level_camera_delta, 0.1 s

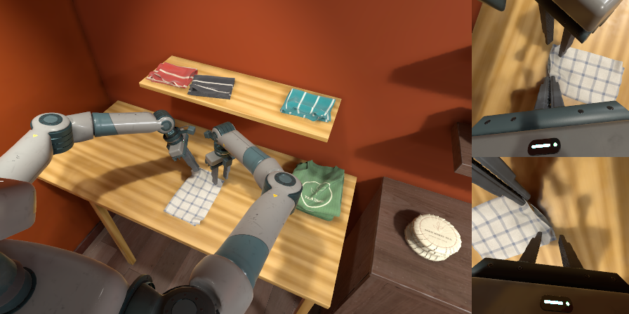R -50 958 751, -8 100 0, 80 6 60, 44. L -153 923 781, 38 93 -5, 1 -6 -100, 3. Base. Camera 983, 1 74 67, 100 -2 0

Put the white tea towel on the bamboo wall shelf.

R500504500 L500500500500500500497 B500500500
